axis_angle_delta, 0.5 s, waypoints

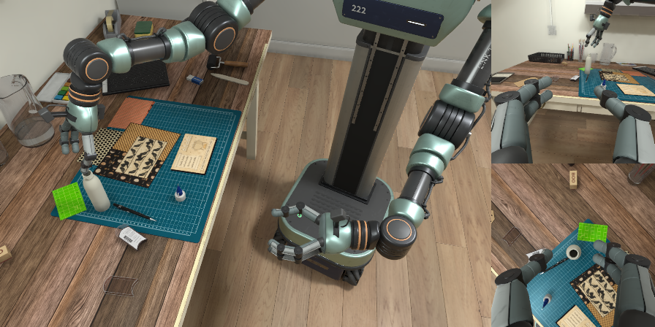R 721 -495 197, 38 -15 -91, -37 -93 0, 61, tips 0 -40 145, 12 38 147, -12 38 147. L 641 -25 153, 38 -92 -7, -92 -38 0, 64, tips 0 41 146, 12 -40 147, -12 -40 147. Camera 1040 124 833, -58 -33 -75, -49 87 0

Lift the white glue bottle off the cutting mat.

right position: -0.1 0.0 -2.3; rotation: 0.09 0.99 -0.12 0.1; gripper: 6.2; thumb: 0.0 0.0 0.0; index: 0.0 0.0 0.0; middle: 0.0 0.0 0.0
left position: 0.0 -0.1 -2.3; gripper: 6.4; thumb: 0.0 0.0 0.0; index: 0.0 -0.1 0.0; middle: 0.0 -0.1 0.0
